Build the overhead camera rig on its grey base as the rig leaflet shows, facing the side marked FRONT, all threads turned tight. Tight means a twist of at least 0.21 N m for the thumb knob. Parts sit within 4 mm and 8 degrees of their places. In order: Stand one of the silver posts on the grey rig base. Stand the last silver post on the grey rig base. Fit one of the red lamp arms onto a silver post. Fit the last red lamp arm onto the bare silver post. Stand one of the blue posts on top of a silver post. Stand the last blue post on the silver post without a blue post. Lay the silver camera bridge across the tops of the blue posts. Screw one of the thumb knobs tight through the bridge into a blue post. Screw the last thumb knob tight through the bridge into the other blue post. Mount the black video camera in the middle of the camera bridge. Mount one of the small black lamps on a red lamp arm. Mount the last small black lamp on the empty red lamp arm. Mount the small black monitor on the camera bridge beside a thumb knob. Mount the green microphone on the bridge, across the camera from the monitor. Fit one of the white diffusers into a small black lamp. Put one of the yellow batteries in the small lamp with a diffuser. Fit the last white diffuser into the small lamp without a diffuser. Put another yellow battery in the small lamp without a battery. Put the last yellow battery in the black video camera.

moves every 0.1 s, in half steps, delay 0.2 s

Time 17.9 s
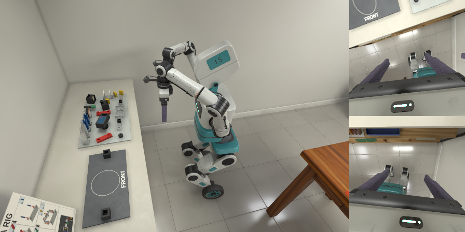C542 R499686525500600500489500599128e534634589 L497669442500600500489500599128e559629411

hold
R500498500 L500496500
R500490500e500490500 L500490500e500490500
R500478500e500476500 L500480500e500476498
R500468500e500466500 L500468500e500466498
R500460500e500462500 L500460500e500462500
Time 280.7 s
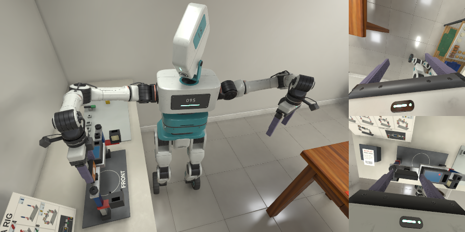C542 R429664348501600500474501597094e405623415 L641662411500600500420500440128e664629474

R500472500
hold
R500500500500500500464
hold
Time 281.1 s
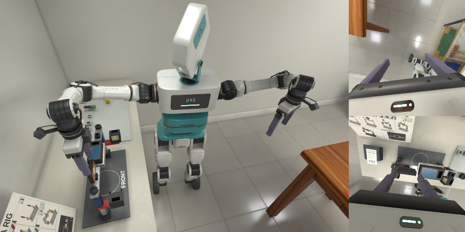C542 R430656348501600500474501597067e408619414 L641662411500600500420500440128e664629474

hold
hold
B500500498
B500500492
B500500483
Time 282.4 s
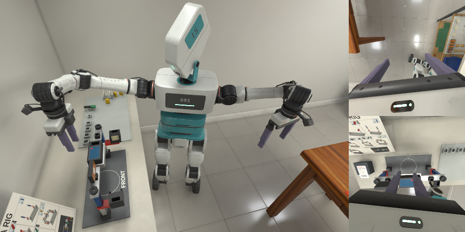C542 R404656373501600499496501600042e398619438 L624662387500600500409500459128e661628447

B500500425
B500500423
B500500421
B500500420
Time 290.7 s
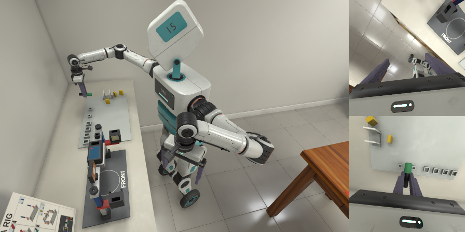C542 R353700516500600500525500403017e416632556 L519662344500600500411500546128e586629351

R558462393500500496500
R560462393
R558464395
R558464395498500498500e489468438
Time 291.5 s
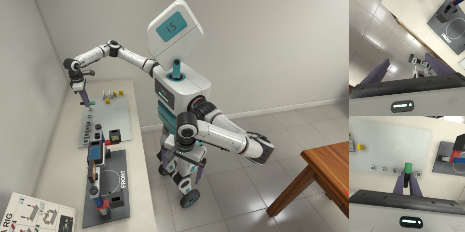C542 R379683469503600502525501403017e412619534 L519662344500600500411500546128e586628351

R558462395498500498500e510474412
R556462395500500498500
R556462393500500498500
R558464393
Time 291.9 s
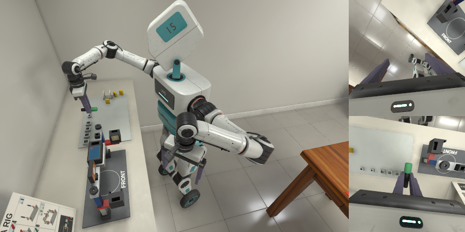C542 R392675445505600502525500403017e412613515 L519662344500600500411500546128e585629351

R558464395
R556464399500500498500
R548470411
R538478429
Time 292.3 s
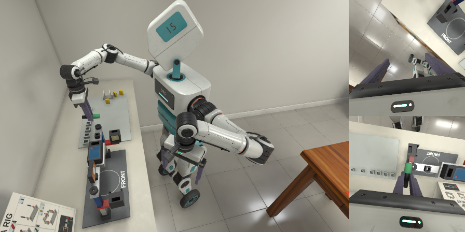C542 R405666421506600502525501403017e419609492 L519662344500600500411500546128e586628351

R523492455498500500500
R512504478
R504510490
R500510496
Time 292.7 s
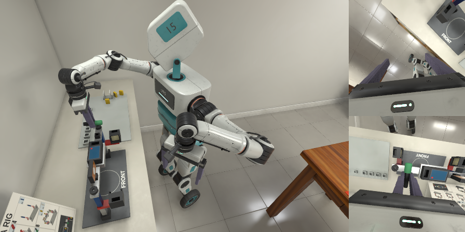C542 R414662405507600503525501403017e429610474 L519662344500600500411500546128e586628351

R500508500
R500506502
hold
R498502500
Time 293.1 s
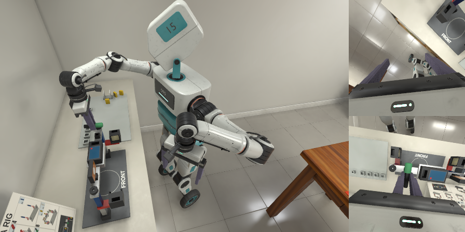C542 R414663404507600502525500403017e429611474 L519662344500600500411500546128e586629351

hold
hold
hold
R502512502502500494500
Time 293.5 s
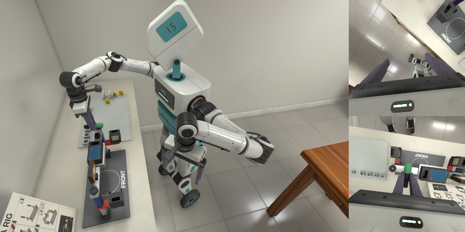C542 R414664404507600502525500403017e428612474 L519662344500600500411500546128e586629351

R504522504502498488500
R502522502502498490500
R500518500
R502516500
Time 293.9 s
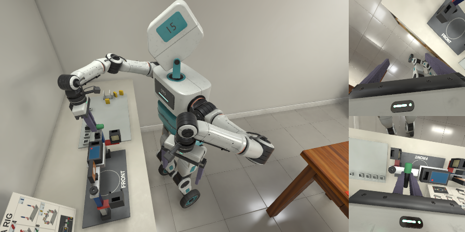C542 R414667404513599503525500403017e428614473 L519662344500600500411500546128e586629351

R500514500
R500514500
R500514500
R500508500
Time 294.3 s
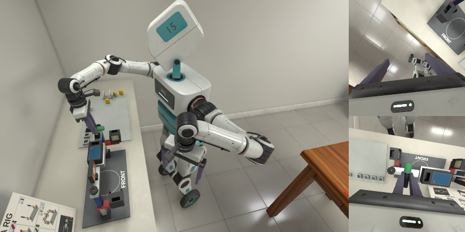C542 R414671404513599503525500403017e427616473 L519662344500600500411500546128e586629351

hold
hold
R500508500
R500516500
R500516500
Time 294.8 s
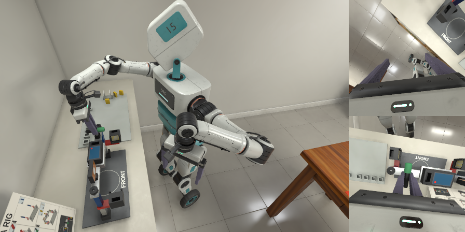C542 R414672404513599503525500403017e426616474 L519662344500600500411500546128e586629351

R498512500
hold
hold
hold
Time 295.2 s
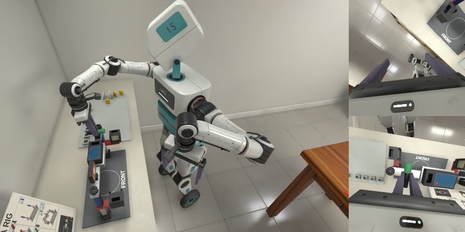C542 R414675404513599503526500403017e425617474 L519662344500600500411500546128e586629351

R500500500500500500517
hold
hold
hold
hold
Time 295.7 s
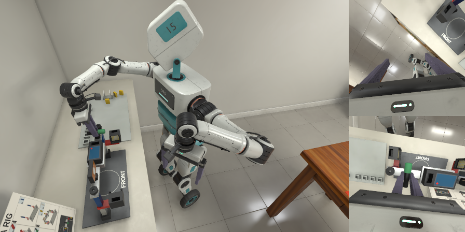C542 R414676404513599503525500403031e425618474 L519662344500600500411500546128e586629351

hold
R500486500
R500462500
R500448500
R502448500
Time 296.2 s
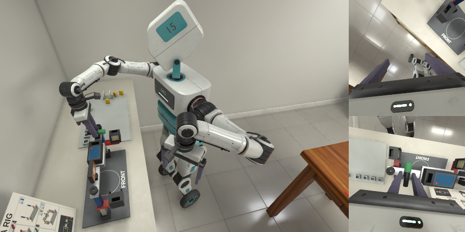C542 R414673405513599503525500403034e425617474 L519662344500600500411500546128e586629351

R502462500
hold
R500498500
hold
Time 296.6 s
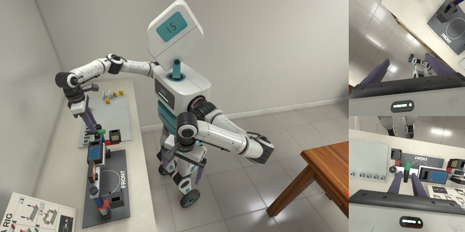C542 R414664404513599503525500403034e429614472 L519662344500600500411500546128e586629351

hold
R498486506500498500500
R494474516500494500492
R489488542500488500500
R484512570500482502500e454480583
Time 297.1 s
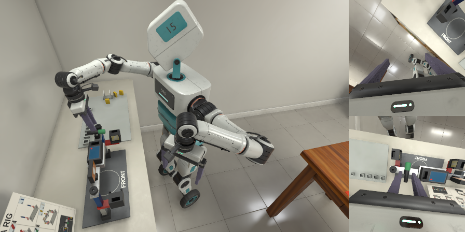C542 R414663405513599503526500403034e429613472 L519662344500600500411500546128e586629351

R476528597498476502500e442484609
R472536613500470500500
R473540619500468500500
R473542619500468502500
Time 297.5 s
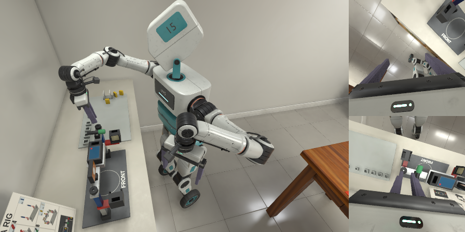C542 R410664419511599504539500408026e421609488 L519662344500600500411500546128e586629351

R473540621500468502500
R473540621500468502500
R471540619500468500500e496528612
R471542619500466500500
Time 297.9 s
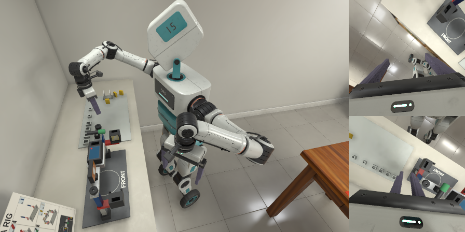C542 R404673446508600506560500420026e412613516 L519662344500600500411500546128e586629351

R473540619500466502500
R473540621500468502500
R471540619500468500500
R471540619500468500500
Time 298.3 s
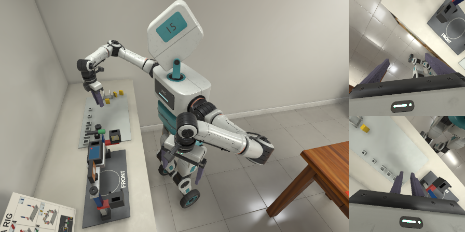C542 R398682472505600506579500438026e413621541 L519662344500600500411500546128e586629351

R473540619498468502500
R473540619498468502500
R471540619500468500500
R471540617500468500500
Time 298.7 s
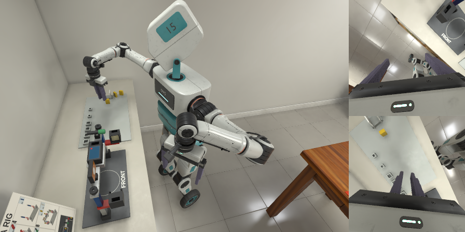C542 R392691499503600505591499459026e421633563 L519662344500600500411500546128e586629351

R473540617498468502500
R473540619498468502500
R473540619500466500500
R471540617500466500500e547532527
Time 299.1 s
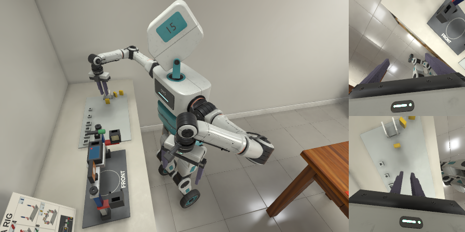C542 R385700525501600503599499483026e434644578 L519662344500600500411500546128e586629351

R471540617498468502500e543530523
R473540615498468502500e530522515
R476534601500472500500e516512508
R480528578500478500500
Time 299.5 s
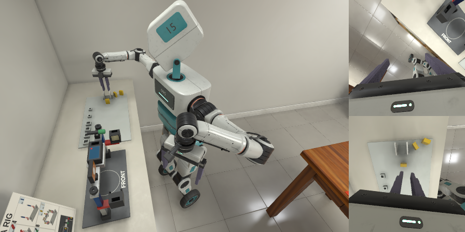C542 R379709552500600501600500508026e445651586 L519662344500600500411500546128e586629351

R485524550500486502500
R493522526500492502500
R496516508
R498512500502500500500
